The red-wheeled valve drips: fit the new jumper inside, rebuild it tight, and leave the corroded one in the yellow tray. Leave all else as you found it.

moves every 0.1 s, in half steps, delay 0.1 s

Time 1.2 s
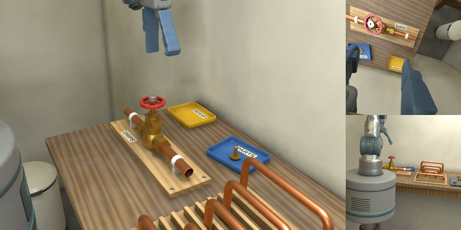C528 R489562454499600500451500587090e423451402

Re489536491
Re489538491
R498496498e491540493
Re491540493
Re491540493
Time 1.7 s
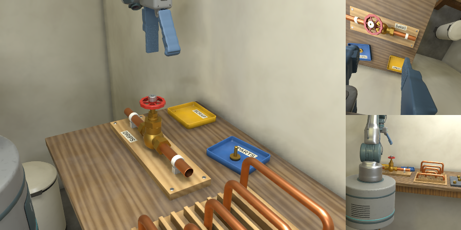C528 R489562454499600500451500587090e420459400

Re493540493
Re493540495
Re495540495
Re495540495
Re495540495
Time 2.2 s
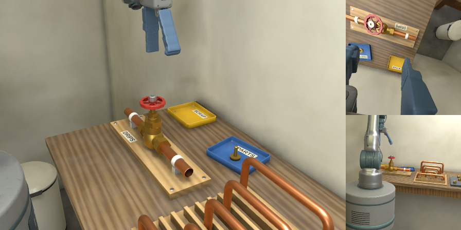C528 R489562454499600500451500587090e417469398

Re496542498
Re496542498
Re496542498
R498498498e496542498
Re498544498
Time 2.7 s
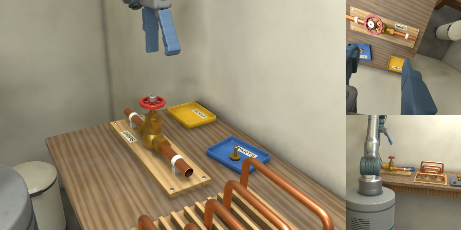C528 R489562454499600500451500587090e415479396

Re498544498
R498500500e500538500
Re502530500
Re502524502
Re502520500
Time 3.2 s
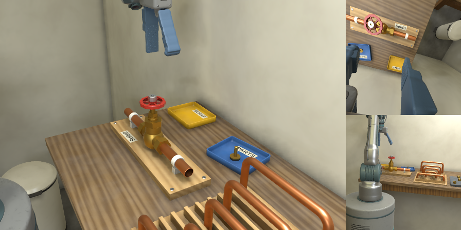C528 R489562454499600500451500587090e414489395

R498500498
Re502510502
hold
hold
hold
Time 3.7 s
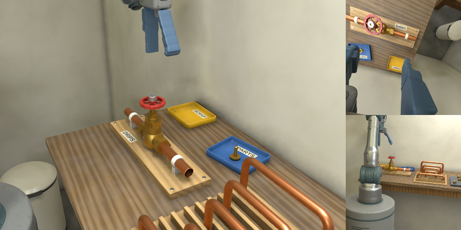C528 R489562454499600500451500587090e414492395

hold
R501494490503524494472
R504488482508550487500
R507484471519576478500
R510486463527592473500
